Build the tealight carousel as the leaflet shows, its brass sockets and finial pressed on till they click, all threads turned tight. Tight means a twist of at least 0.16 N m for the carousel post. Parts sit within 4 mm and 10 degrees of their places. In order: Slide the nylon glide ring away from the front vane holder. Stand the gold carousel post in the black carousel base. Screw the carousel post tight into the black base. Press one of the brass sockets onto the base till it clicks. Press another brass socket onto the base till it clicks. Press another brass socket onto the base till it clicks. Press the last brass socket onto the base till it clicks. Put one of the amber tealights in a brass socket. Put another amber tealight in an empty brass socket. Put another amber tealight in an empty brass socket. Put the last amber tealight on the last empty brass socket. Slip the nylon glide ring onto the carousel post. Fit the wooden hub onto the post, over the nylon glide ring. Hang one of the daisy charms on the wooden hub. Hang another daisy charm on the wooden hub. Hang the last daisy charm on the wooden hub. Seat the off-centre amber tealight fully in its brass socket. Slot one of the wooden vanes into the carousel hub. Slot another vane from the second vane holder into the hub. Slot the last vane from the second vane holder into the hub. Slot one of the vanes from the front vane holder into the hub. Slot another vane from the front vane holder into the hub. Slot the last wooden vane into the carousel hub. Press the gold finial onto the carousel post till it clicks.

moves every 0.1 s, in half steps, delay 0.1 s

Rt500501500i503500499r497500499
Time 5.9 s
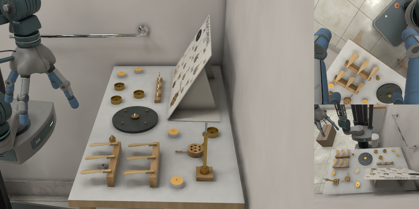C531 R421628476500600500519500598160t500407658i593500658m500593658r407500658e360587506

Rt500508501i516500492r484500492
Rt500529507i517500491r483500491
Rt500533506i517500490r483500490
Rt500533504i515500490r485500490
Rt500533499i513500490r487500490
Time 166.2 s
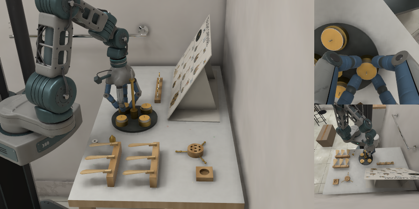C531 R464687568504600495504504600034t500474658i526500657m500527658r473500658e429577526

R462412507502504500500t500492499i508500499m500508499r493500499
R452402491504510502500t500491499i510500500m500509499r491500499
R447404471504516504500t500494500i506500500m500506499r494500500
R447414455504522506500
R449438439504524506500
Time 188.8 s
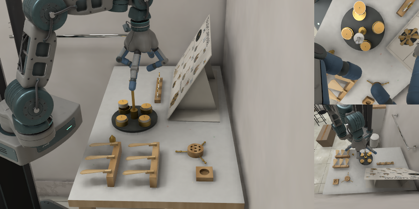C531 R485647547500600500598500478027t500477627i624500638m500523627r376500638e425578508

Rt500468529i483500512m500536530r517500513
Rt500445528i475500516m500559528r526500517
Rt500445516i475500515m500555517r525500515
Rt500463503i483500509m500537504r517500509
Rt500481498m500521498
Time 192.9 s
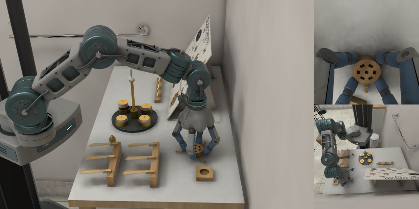C531 R526694506500600500594500467050t500466658i536500658m500535658r465500658e460602500

Rt500500499i498500499m500499499r501500499
Rt500506497i493500497m500491496r508500497
Rt500511496i486500495m500484494r515500494
Rt500515495i481500493m500478492r521500492
Rm500479492r520500492
hold
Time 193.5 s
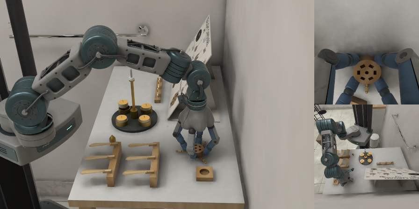C531 R526694506500600500594500467045t500468657i533500657m500533658r468500657e460602500

Rt500513495
hold
R500490500
R500470502
R492452508500498500500
R476444522500490500500
R457442537498484500500
R443436549498478500500
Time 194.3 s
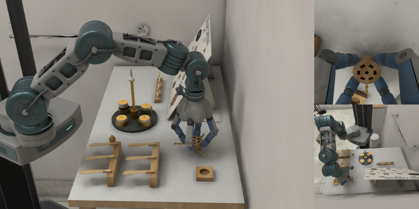C531 R524685508500600500595500470045t500468657i533500657m500533658r468500657e456597500

R437432555500476502500e440460511
R435430557500474502500e440462511
R435428555500474502500e440464509
R435428557500472502500
R435428557500472502500
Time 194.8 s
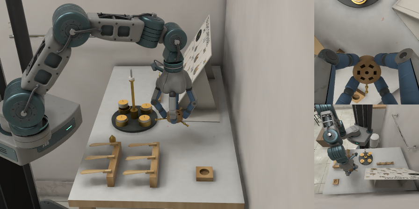C531 R508668522501600500600499491045t500468657i533500657m500533658r468500657e440586504

R437426557500472502500
R439428559500474502500
R437432563500474502500
R437438567500474502500
R435444573500472502500
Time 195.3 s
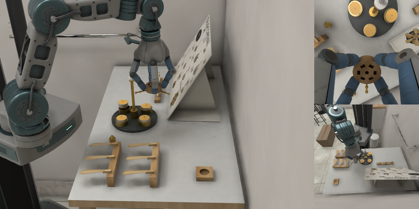C531 R492649537501600500599499516045t500468657i533500657m500533658r468500657e427579505

R437454573500474502500
R441466571500478502500
R451482559500484502500
R469500537500490502500
R486512516
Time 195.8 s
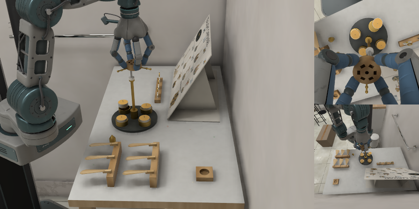C531 R476638555501600499593500536045t500468657i533500657m500533658r468500657e421576508

R496510504
hold
R500500500502498500500
hold
R500500498500500500500
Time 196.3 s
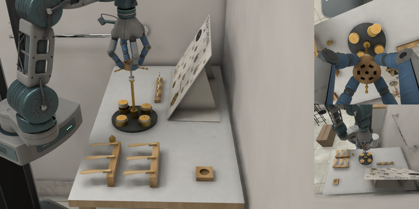C531 R474640557500600500593500538045t500468657i533500657m500533658r468500657e421576509

hold
hold
hold
R500502500
R502508500
R502512500
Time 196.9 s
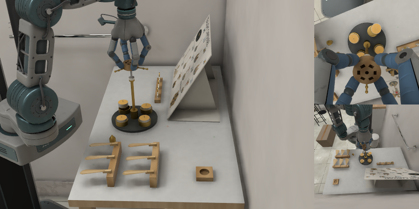C531 R474640557500600500593500538045t500468657i533500657m500533658r468500657e421576509

R500512500
R500510500
R500512498
R500512498
R500512500
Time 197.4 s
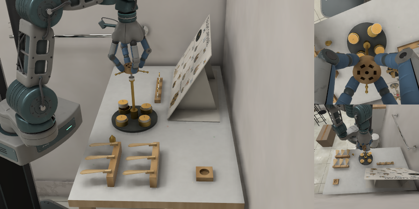C531 R474643557500600500593500538045t500468657i533500657m500533658r468500657e421576509

R500512500
R500510500
R500510500
R500512500
R500512500
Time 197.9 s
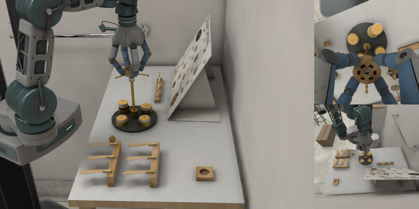C531 R474646557500600500593500538045t500468657i533500657m500533658r468500657e421576509

R500512500
R500512500
R500510500
hold
hold
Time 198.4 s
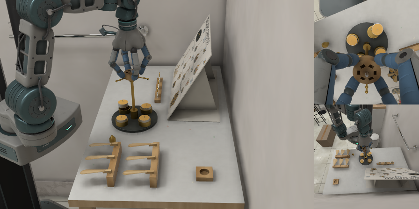C531 R474649557500600500593500538045t500468657i533500657m500533658r468500657e421576509

Rt500508497i488500496m499486495r513500495
Rt500502499i497500499m500497499r503500499
Rt500498500i502500500m500502500r498500500
Rt500497500i504500500m500504500r496500500
Rt500493500i507500500m500506500r494500500
Rt500491500i509500500m500508500r492500500
Rt500493500i505500500m500505500r494500500
Rt500497500r497500500
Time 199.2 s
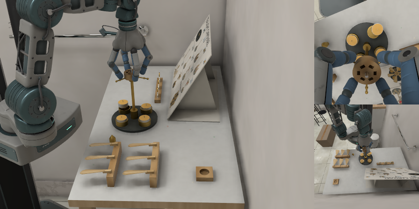C531 R474650557500600500593500538062t500460658i541500657m500540658r460500658e421577509

R500492500
R500466500
R502448502500498500500
R508456516500494500500
R515476534500486500500
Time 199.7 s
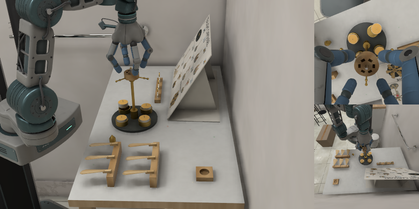C531 R474642558500600500592500539064t500458658i542500657m500542658r458500658e421576509

R525494562500476500500
R532506585500466500500
R534516595500462500500e559528573
R532524593500462500500e555532573
R526534589500460500500
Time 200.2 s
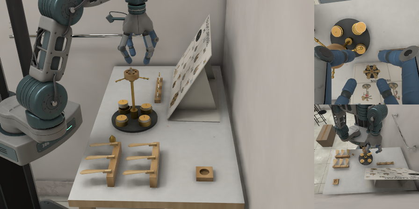C531 R482643577499600500579501562064t500458658i542500657m500542658r458500658e432580521

R522542584500460498500
R518552580502460498500
R517558574502462498500
R517564570502462500500
R517566570502460500500
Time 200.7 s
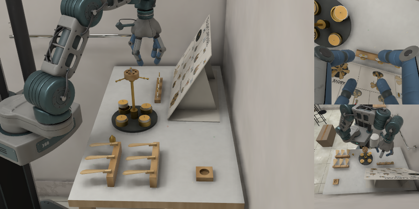C531 R487655598499600499552501585064t500458658i542500657m500542658r458500658e443588539

R519564572502460498500
R523560574500462498500
R528556579500462498500
R532552579502462498500
R529540567502470498500
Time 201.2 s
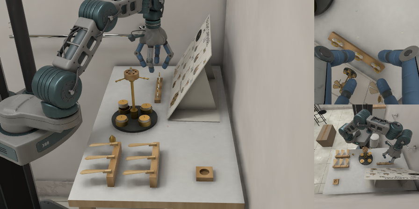C531 R493672618499600499518501598064t500458658i542500657m500542658r458500658e451599557

R521526550502478498500
R511512526
hold
hold
R500500500500500500500
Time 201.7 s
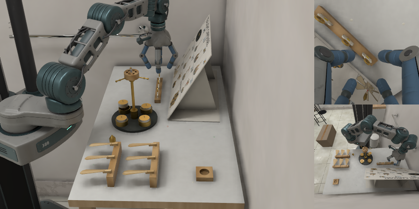C531 R497676626500600500505500600064t500458658i542500657m500542658r458500658e456605568

hold
hold
Rt500505500i496500500m500496500r494500500
Rt500515500i493500502m500492501r490500500
Rt500515500i486500497m500492501
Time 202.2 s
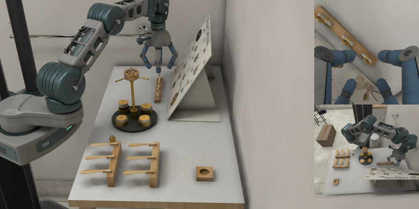C531 R497676626500600500505500600061t500460658i540500657m500540658r456500658e456605568

Rt500513500i483500495m500491501
Ri484500494m500489499
Ri484500494m500490499
Ri485500493
Ri485500492
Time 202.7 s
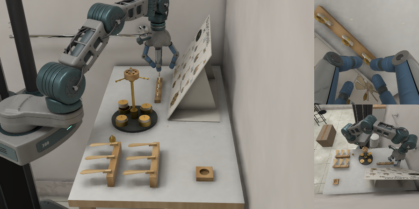C531 R497676626500600500505500600031t500476658i519500652m500526658r449500658e456605568

Ri486500491
Ri486500491
Ri487500490
Ri488500489
Ri488500489
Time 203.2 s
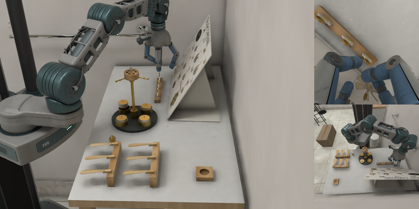C531 R497676626500600500505500600029t500476658i498500639m500524658r449500658e456605568

Ri489500488
Ri490500488
Ri491500487
Ri491500487
Ri492500487
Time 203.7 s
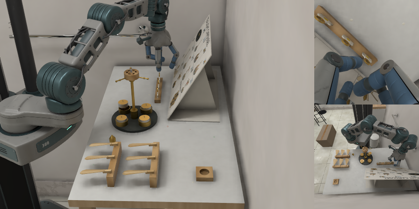C531 R497676626500600500505500600029t500476658i483500622m500524658r449500658e456605568

Ri493500487
Ri496500489
Ri498500492
Ri500500493
R500512500i500500494
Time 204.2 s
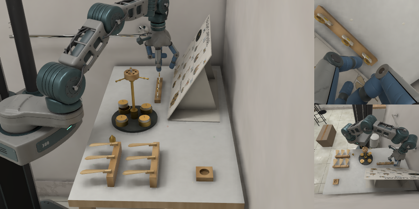C531 R497676626500600500505500600029t500476658i476500606m500524658r449500658e456605568

R500536500i501500494e504518502
R500550502i501500495e502522500
R500544500e502518500
R498528500e500514498
R498512500e500506500
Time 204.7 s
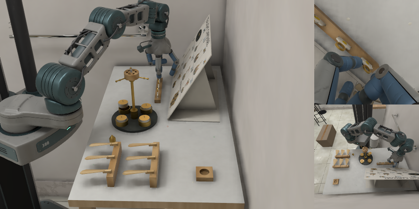C531 R497685627500600500505500600029t500476658i477500598m500524658r449500658e456609568

hold
hold
hold
Rt500508500m500492500
hold
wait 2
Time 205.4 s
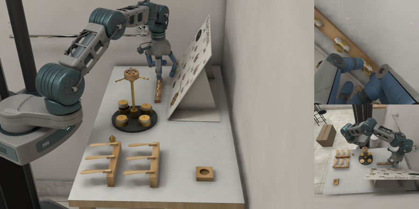C531 R497686627500600500505500600019t500481658i477500598m500519658r449500658e456610568

Rt500504499m500494498
Rt500505498m500492497
Rt500507498m500489496
Rt500507497m500488495
Rt500508496m500487493
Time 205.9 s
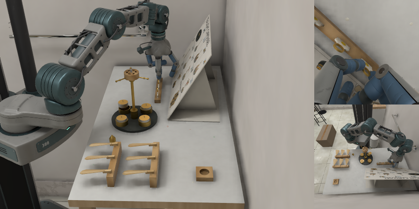C531 R497686627500600500505500600014t500484658i477500598m500517658r449500658e456610568

hold
hold
R500480500
R500460498
R502444488500502498500
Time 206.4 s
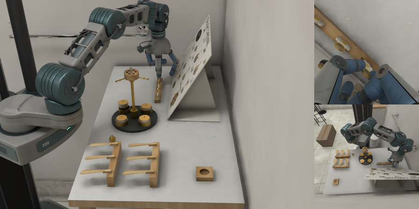C531 R497684627500600500505500600012t500484658i477500598m500516658r449500658e456609568

R503440474500504500500
R505440448500508500500
R509446426500510500500
R512456412500512500500
R514466408500512500500
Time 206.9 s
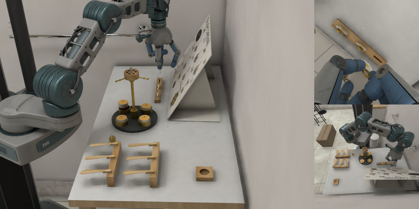C531 R499669614501600500511500599012t500484657i477500598m500516658r449500658e454601559

R514472406500512502500
R514474404498510502500
R512476404498510500500
R508478404500512500500
R504478404500512500500
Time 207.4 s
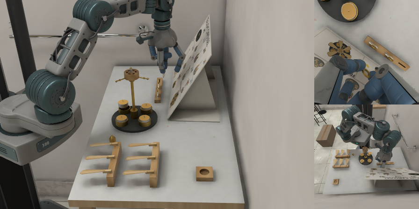C531 R502662590501600500521500598012t500484657i477500598m500516657r449500658e450593541

R500478404500512502500e477484434
R496478406498512502500
R492478404498512500500
R484476406500512500500
R478476410500510502500
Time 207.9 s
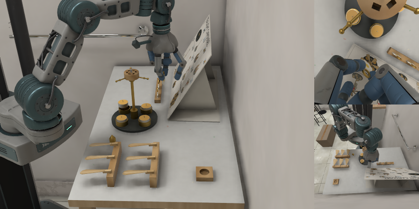C531 R501656564501600500532499595012t500484657i477500598m500516657r449500658e443587524

R474478421500508502500
R471482439498508500500
R469492469
R470502493
R482506504500500502500
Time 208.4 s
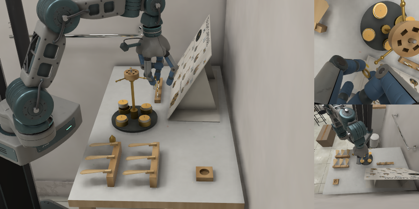C531 R494652549501600500538499592012t500484657i477500598m500516657r449500658e432581512

hold
hold
hold
R492502504500502502500
R482502508
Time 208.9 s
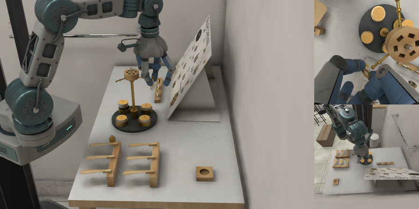C531 R492653550500600500538500592012t500484657i477500598m500516657r449500658e431581511

R478500510
R480500510
R486504506
R490506504
R494504502
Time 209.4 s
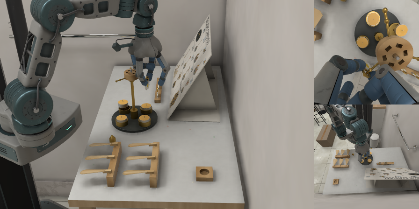C531 R487654552500600500539500592012t500484657i477500598m500516657r449500658e429580511

hold
hold
hold
Rt500488499m500507499
Rt500490497
Rt500490497
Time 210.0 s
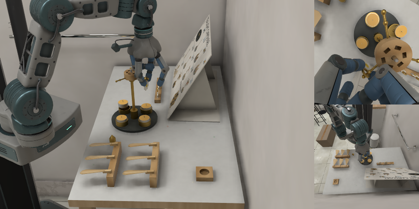C531 R487654552500600500539500592018t500480657i477500598m500517656r449500658e428580511

Rt500494500m500507501
Rt500499502m500503501
Rt500502503
hold
hold
